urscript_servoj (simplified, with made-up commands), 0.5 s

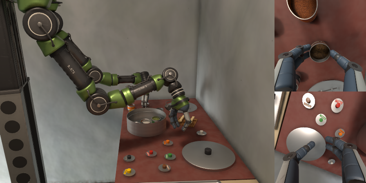R joints 0 23 86 -36 -91 -118, 629 -283 953, 1 0 -100, -38 92 0, 27, tips 0 -23 145, 12 22 147, -12 21 147. L joints 5 27 59 -43 -66 -116, 651 356 836, -4 12 -99, 50 86 9, 49, tips 0 33 145, 12 -33 147, -12 -33 147. Torso joints 691. Base. Camera 196 -1204 1448, 23 92 -30, 97 -26 -3
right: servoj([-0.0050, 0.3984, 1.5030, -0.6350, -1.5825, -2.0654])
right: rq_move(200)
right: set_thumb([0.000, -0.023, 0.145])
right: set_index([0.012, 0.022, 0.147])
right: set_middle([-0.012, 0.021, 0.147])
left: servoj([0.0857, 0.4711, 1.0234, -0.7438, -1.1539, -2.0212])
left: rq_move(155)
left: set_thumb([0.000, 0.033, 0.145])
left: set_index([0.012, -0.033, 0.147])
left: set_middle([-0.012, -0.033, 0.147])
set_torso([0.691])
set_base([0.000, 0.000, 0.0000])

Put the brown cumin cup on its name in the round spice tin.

right: servoj([-0.0050, 0.3990, 1.5017, -0.6350, -1.5824, -2.0653])
right: set_thumb([0.000, -0.023, 0.146])
left: servoj([0.0861, 0.4728, 1.0146, -0.7458, -1.1480, -2.0154])
left: rq_move(191)
left: set_thumb([0.000, 0.021, 0.143])
left: set_index([0.012, -0.022, 0.145])
left: set_middle([-0.012, -0.023, 0.145])
